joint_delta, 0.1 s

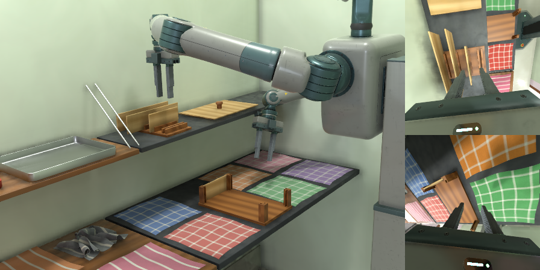R joints 64 50 -85 101 -86 64 -106, 540 -193 152, -12 43 -89, -51 -80 -32, 52. L joints 109 26 -103 70 107 -92 -47, 725 195 475, 0 0 -100, -100 -2 0, 44. Torso joints 815. Base. Camera -551 1476 816, 63 -73 -27, -77 -64 -4

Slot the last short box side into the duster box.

R530497477513448550459500 L493497494494498510495500 B500500500
